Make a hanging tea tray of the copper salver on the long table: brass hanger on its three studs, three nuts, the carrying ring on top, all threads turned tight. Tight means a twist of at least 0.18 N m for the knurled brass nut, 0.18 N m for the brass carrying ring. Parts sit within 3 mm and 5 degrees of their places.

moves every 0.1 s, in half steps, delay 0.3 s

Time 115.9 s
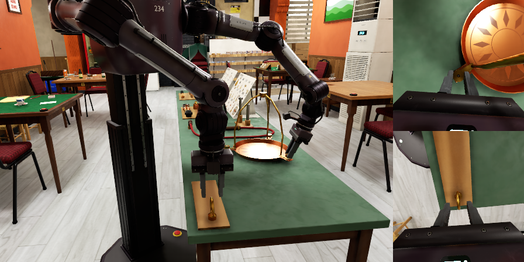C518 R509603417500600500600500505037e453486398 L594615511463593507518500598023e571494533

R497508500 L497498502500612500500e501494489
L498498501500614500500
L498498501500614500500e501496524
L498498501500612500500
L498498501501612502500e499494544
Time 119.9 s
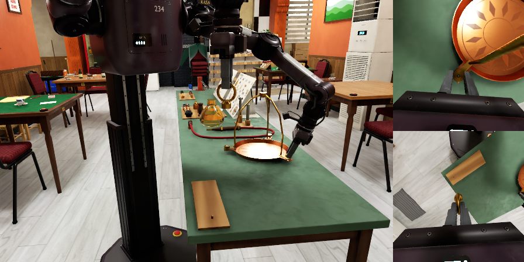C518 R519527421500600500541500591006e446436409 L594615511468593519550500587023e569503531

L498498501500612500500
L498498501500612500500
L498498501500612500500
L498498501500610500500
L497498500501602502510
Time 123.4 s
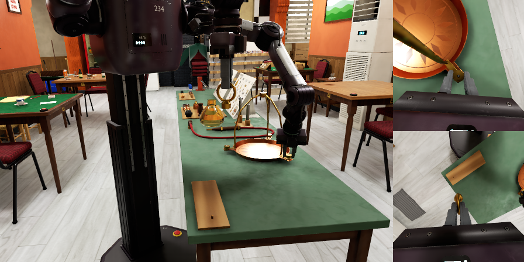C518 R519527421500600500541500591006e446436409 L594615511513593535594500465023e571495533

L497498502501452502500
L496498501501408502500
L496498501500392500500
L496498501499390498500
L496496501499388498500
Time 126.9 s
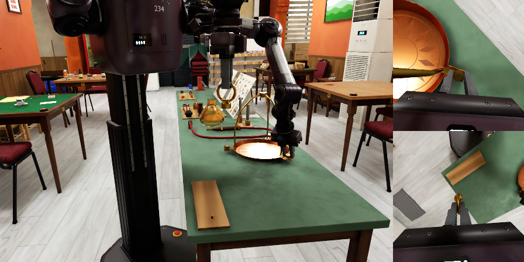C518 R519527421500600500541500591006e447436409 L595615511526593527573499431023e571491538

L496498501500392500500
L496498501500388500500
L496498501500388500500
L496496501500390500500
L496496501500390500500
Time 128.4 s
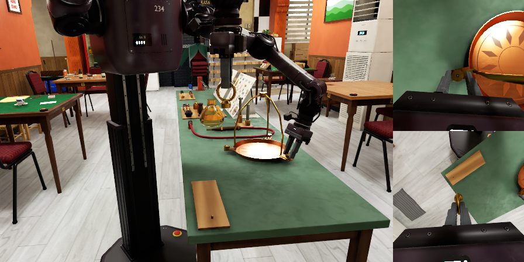C518 R519527421500600500541500591006e446436409 L594615511464593490473500596032e567503545

L497498502499614498500
L497498502499612498500
L498498501500614500500
L498498501500614500500
L498498501500612500500
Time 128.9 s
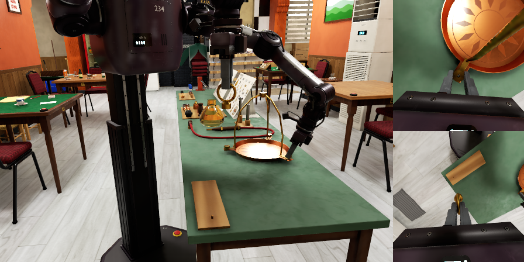C518 R519527421500600500541500591006e446436409 L594615511470593522559500581023e569502530

L498498501500612500500
L498498501500614500500
L498498501500612500500
L497498500500604500510
L497498500500562500509
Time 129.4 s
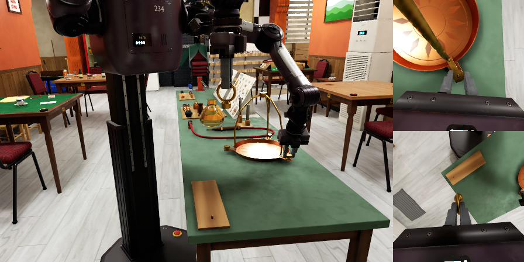C518 R519527421500600500541500591006e446436409 L594615511506593537599500486023e571496531

L496498501500508500500
L496498501500452500500e503508465
L496498501500408500500
L497496500500390500500
L494498502501388502500
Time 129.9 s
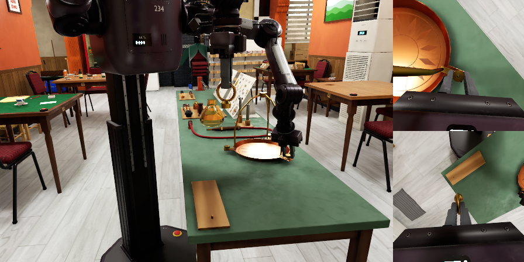C518 R519527421500600500541500591006e446436409 L594615511523593529579500439030e571492538

L494498502500388500500
L494498502500390500500
L496496501500390500500
L496496498500388500500
L494498499500390500500
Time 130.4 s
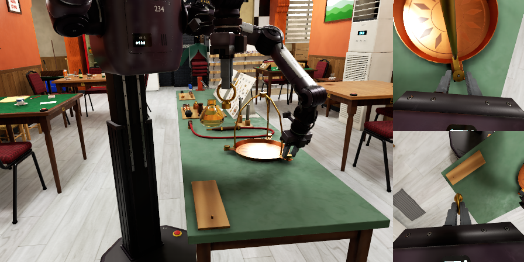C518 R519527421500600500541500591006e446436409 L594615511482593533588500548032e570500528

L496498501499390498500
L497498500499390498500
L497496500500398500468
L497496500500440500500
L496496501500492500500
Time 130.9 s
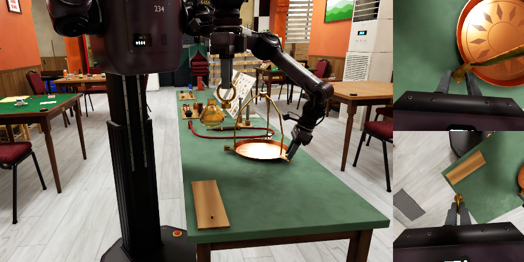C518 R519527421500600500541500591006e446436409 L594615511463593499499500600032e568503539

L494498499500548500500
L497500500500592500500
L497498502502610499500
L497498502500614497500
L497498502500614500500
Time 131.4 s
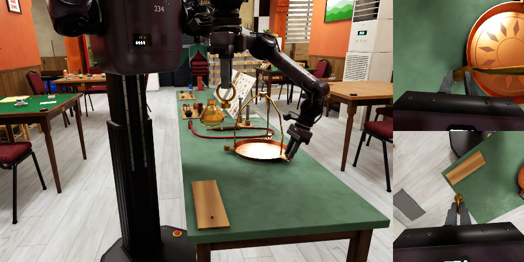C518 R519527421500600500542500591006e446436409 L594615511462593503509500600024e568504536

L498498501500612500500
L498498501500612500500e507476487
L498498501500614500500
L498498501500614500500
L498498501500612500500
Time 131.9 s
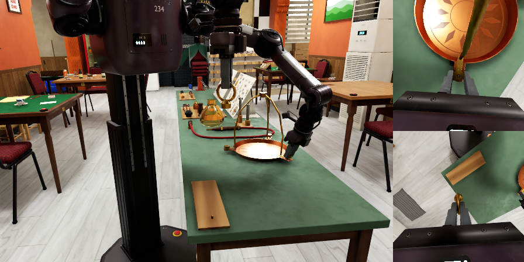C518 R519527421500600500541500591006e446436409 L594615511485593535592500539023e570499529

L498498501500612500500
L497498500500602500510
L497498500500560500509
L496498501500508500500
L497498502500452500500
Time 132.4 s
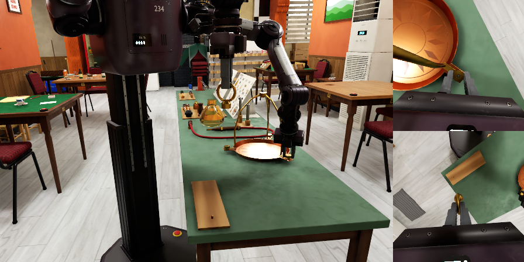C518 R519527421500600500541500591006e446436409 L595615511520593531584500446023e571493535

L498498501500408500500
L497498500500392500500e497526454
L494498502500390500500
L493498501500388500500
L493498501500388500500
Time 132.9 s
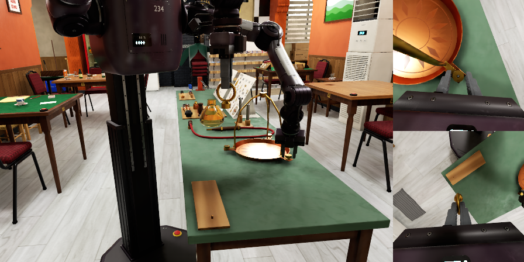C518 R519527421500600500542500591006e446436409 L594615511510593536597500475032e571494534

L496496501500390500500
L497496500500390500500
L496498498500390500500
L496498501499390498500
L496498501499390498500
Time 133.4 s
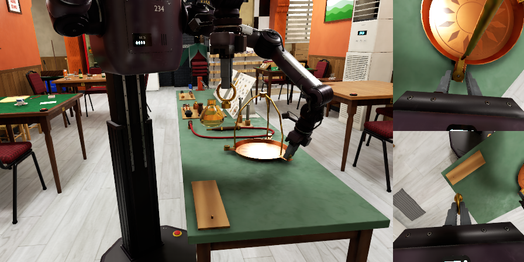C518 R519527421500600500541500591006e446436409 L594615511472593526568500573032e570501529

L497496500500398500468
L497496500500440500500
hold
hold
L497498500500502500500
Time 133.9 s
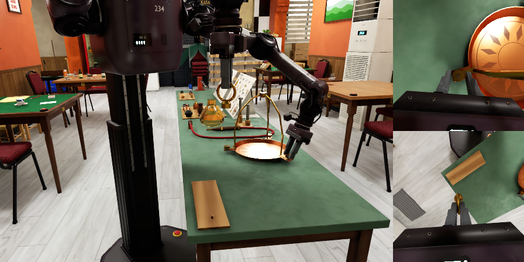C518 R519527421500600500541500591006e446436409 L594615511464593491475500597032e567504543

hold
hold
hold
hold
hold
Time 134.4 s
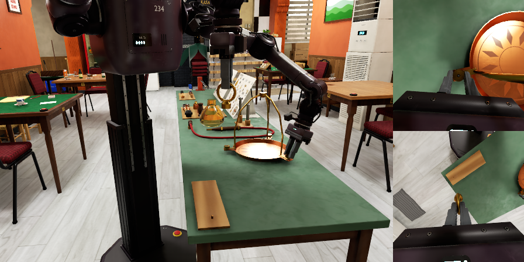C518 R519527421500600500542500591006e446436409 L594615511464593490473500596024e567503544

L494498502500548500500
L494498502500596500500
L497498502502612499500
L498498501499612498500
L498498501499612498500
L498498501499612498500e508478478
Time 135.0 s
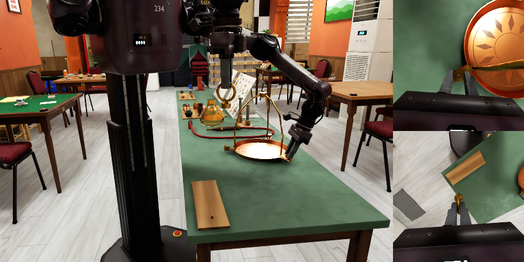C518 R519527421500600500542500591006e446436409 L594615511462592503509500600024e568504536

L498498501500612500500
L498498501500612500500
L498498501500612500500
L497498500500612500500
L497498500500612500500
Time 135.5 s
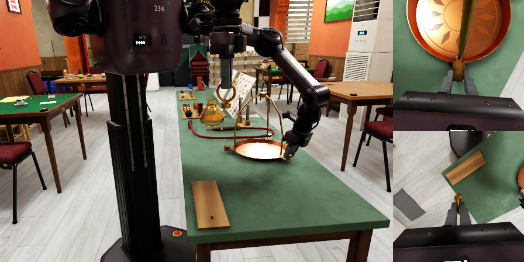C518 R519527421500600500541500591006e447436409 L594615511490593536596500528023e571498529

L497498500500602500510
L496498498500558500509
L494498499500508500500
L496498501500452500500e501512469
L498498501498408501500
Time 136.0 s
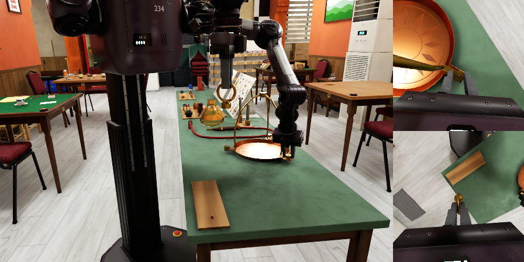C518 R519527421500600500541500591006e447436409 L595615511524593529579499438023e571492537

L497498500498390501500
L494498502501388502500
L493498501500388500500
L493498501500388500500
L496496501500390500500
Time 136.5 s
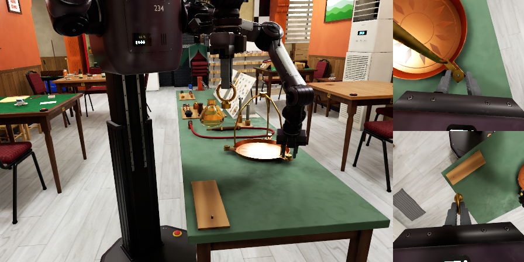C518 R519527420500600500542500591006e447436409 L595616511506593536599500485032e571495532

L496496498500390500500
L496498501500390500500
L496498501500390500500
L496498501500390500500
L497498500500398500468
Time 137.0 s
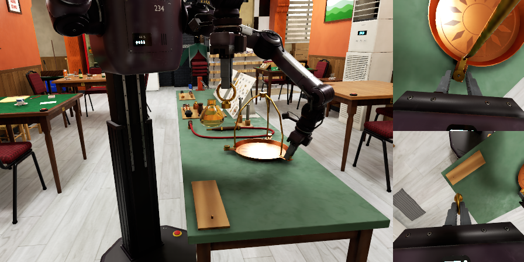C518 R519527421500600500541500591006e446435409 L594615511468593519550500586032e569504531

L497496500499440498500
L497496500499492498500
L494498499500548500500
L494498499500592500500
L496498501502610499500
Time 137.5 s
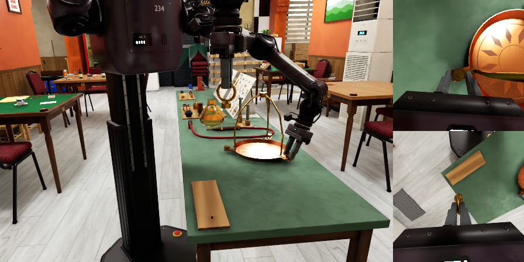C518 R519527421500600500541500591006e446435409 L594616511464593490473500596032e567504544

L497498502502614499500e509490437
L497498502502614499500
L498498501500614500500
L498496501500614500500
L498496501500612500500
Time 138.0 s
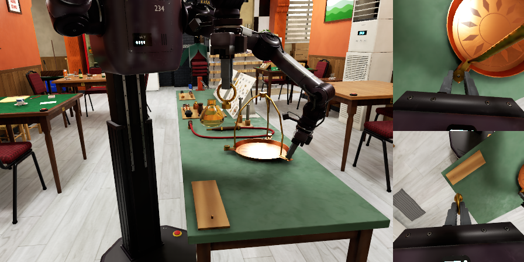C518 R519528421500600500541500591006e446436409 L594616511467593518550500587023e569503530

L498498501500612500500
L498498501500612500500
L498498501500612500500
L497498500500604500510e503472530
L497496500500562500509
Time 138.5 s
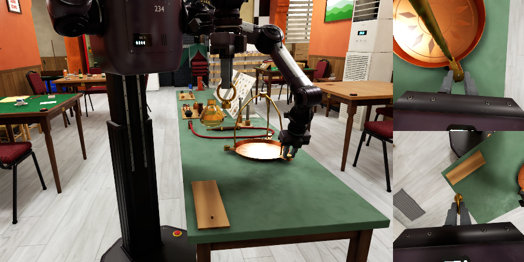C518 R519527421500600500542500591006e446436409 L594616511506593537599500486023e571495532

L496496501500510500500
L497498502500452500500
L498498501500408500500
L496498501500390500500
L496498501500388500500
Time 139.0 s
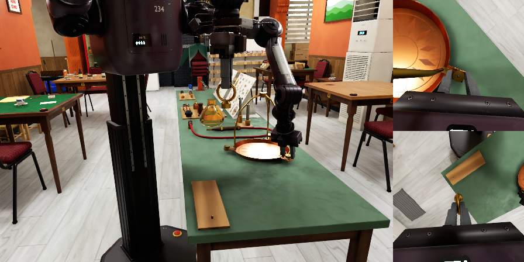C518 R519527421500600500541500591006e446436409 L594616511525593528575500434033e572491537

L494498502500388500500
L493496501500388500500
L494496499500390500500
L496498498500390500500
L496498501500390500500
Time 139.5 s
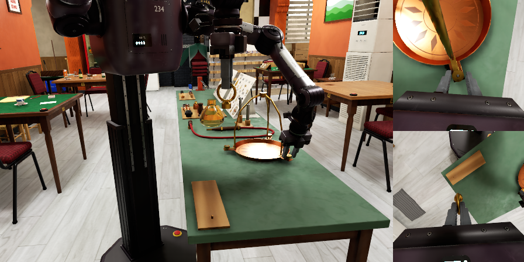C518 R519527421500600500541500591006e446436409 L594616511490593536596500528032e570499529

L496498501500390500500
L497498500500390500500
L497496500499398498468
L497496500499440498500
L497496500500492500500
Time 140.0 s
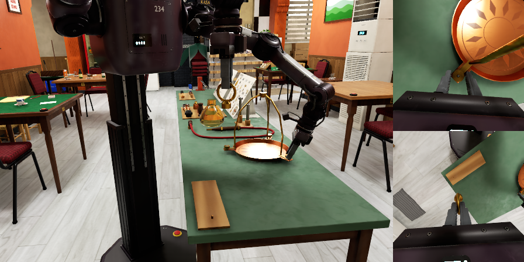C518 R519527421500600500541500591006e446436409 L594616511463593504510500600032e568504538

L495498496500548500500
L494498502500592500500
L494498502500612500500
L497498502502616499500
L498498504499614498500e510482457
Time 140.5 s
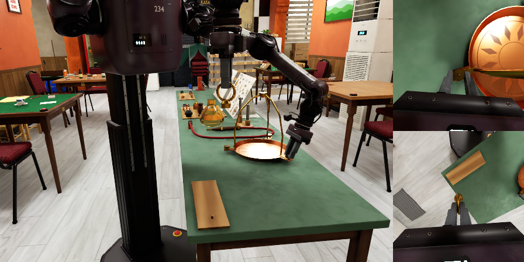C518 R519527421500600500542500591006e446436409 L594616511463593499498500600025e568504536

L498498504500614500500
L498498504500614500500
L500498503500612500500
L500498503500612500500
L498498501500612500500
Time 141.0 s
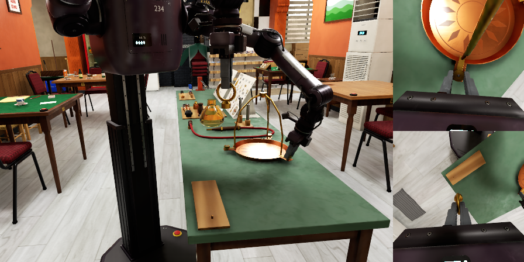C518 R519527421500600500541500591006e446436409 L594616511479593531582500557023e570500528

L498498501500610500500
L498498501500602500500
L496498501502562499500
L496498501502520499500
hold
